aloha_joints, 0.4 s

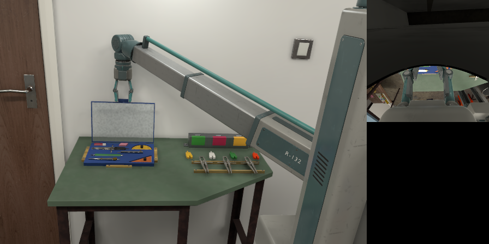R joints -41 103 262 262 0 -102 41, 778 628 212, 0 0 -100, 0 -100 0, 43. Torso joints 535. Camera -549 519 630, 93 -11 -36, -9 -99 6
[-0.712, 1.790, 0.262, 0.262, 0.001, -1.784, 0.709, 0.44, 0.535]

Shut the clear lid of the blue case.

[-0.711, 1.790, 0.263, 0.263, 0.002, -1.790, 0.709, 0.37, 0.535]
